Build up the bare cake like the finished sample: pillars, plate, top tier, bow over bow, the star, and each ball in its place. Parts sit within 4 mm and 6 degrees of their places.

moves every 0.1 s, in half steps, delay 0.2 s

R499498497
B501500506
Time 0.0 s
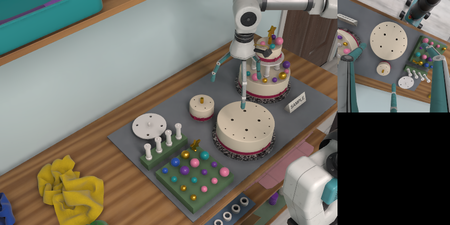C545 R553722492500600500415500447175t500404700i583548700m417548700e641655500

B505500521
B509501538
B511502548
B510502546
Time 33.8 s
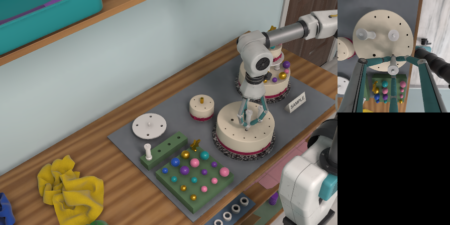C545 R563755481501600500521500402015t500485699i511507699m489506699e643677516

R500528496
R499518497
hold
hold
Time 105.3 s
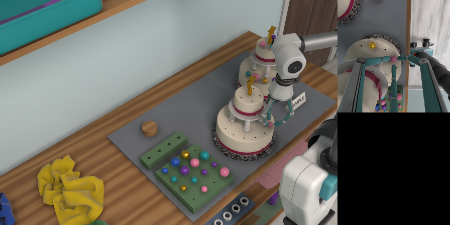C545 R586757485494600503512504401025t500481699i516510700m484510700e675685506

R503400464t500499500
R483410455t500498500m498501500e476450501
R453430443e442428511
R424448432t500498500i502501499
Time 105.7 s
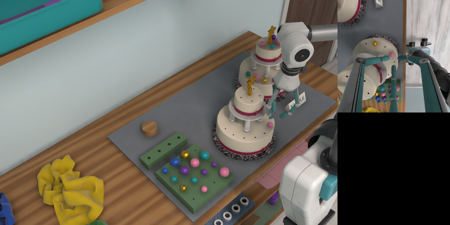C545 R588743481494600503512504401028t500479699i518511700m483510699e674680505

R398472426
R379490421t500498500i502501500m498501500
R369510422499500502500t500499500e340426512
R364522426t500498500i502501500m498501500e336440503
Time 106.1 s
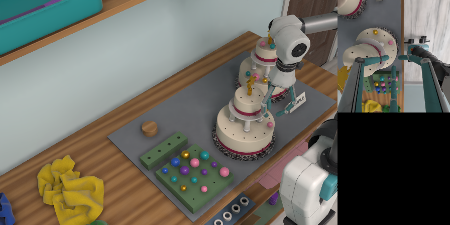C545 R576735471495600503512504401032t500477699i520512699m481511699e654664509

R366536432t500499500e338456497
R366544439t500498500m498501500e339474491
R367554445e341492487
R367560449i501501500e347502481
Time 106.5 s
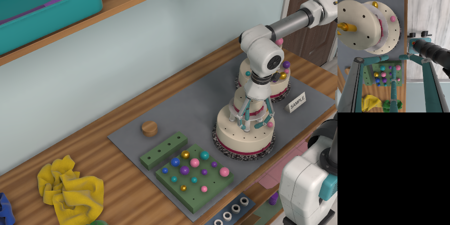C545 R554739460495600503512504401037t500475699i522513699m479512699e626654508

R369566453t500499500
R370568456
R370568456
R371568458
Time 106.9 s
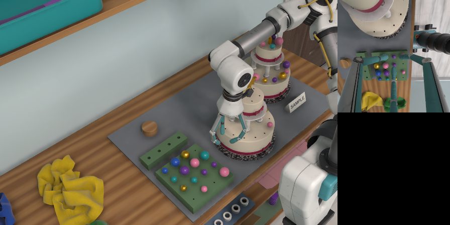C545 R533749453495600503512503401040t500474699i522513699m477513699e600655504

R381564460
R397558465
R422550474
R446540481
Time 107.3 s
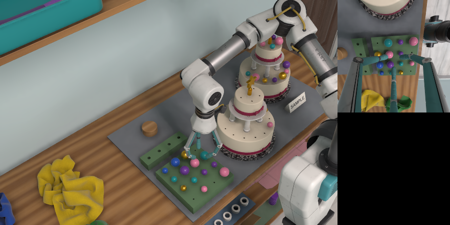C545 R513760447495600503512503401040t500473700i523514699m477513699e580662498

R470526488
hold
hold
hold
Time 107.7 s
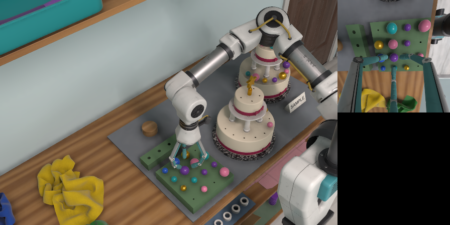C545 R504766444494600503512503401040t500473700i523514699m477513699e573665496

hold
R500510496
R500520496
R500532496
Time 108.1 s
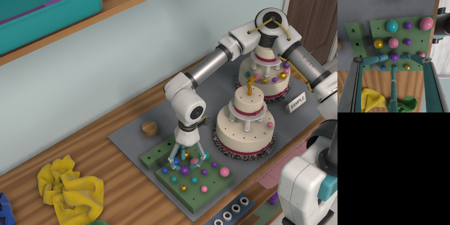C545 R504767444494600503512503401040t500473700i523514699m477513699e573665496

R499536497
R499534497
R499528497
R499516497
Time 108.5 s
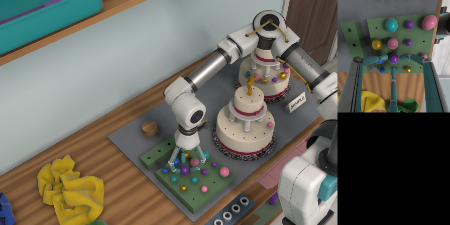C545 R504772444494600503512503401040t500473700i523514699m477513699e572668496

hold
hold
Rt500503500i498499500m502499500
Rt500505500i497497500m504498500
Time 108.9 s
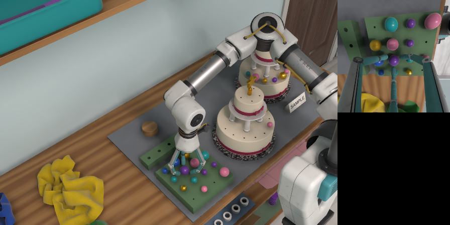C545 R504774444494600503512503401040t500473700i523514699m477513699e571669496

Rt500505500i497497500
Rt500505500i497498500m504498500
Rt500505500i496498500m504498500
Rt500505500m504498500
Rt500502499m503498499
